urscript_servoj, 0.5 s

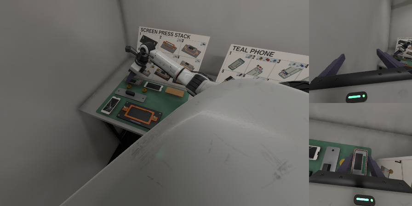R joints 43 34 -24 70 -128 72 -19, 665 -322 27, 49 24 -84, 44 -90 0, 58. L joints 6 44 70 134 -80 89 -4, 361 385 427, 91 -41 -11, -41 -91 0, 128. Torso joints 346. Base. Head -42 52. Camera 125 -50 505, 45 -41 -79, -68 -74 0
servoj([0.7579, 0.5890, -0.4144, 1.2181, -2.2323, 1.2564, -0.3380]) # right
rq_move(139) # right
servoj([0.1044, 0.7689, 1.2192, 2.3408, -1.4010, 1.5507, -0.0624]) # left
rq_move(0) # left
set_torso([0.346])
set_base([0.000, 0.000, 0.0000])
set_head([-0.7410, 0.9141])

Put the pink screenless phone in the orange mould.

servoj([0.7817, 0.6319, -0.4091, 1.3477, -2.2152, 1.3602, -0.2508]) # right
rq_move(149) # right
servoj([0.1045, 0.7688, 1.2205, 2.3411, -1.4002, 1.5513, -0.0621]) # left
set_base([0.000, 0.000, -0.0003])
set_head([-0.7398, 0.9138])
